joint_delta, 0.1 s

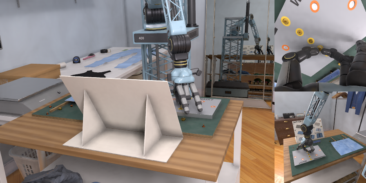R joints -27 52 4 98 -6 27 -6, 669 362 37, 5 4 -100, 75 65 7, 5, tips 0 -16 158, 30 115 164, 0 12 160, -30 115 165. Torso joints 580. Base. Camera 1952 777 520, -86 -43 -29, -43 90 -7

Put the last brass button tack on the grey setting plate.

R500503500499500498500497t500501499i500500501m500498499r500500500 B500500500
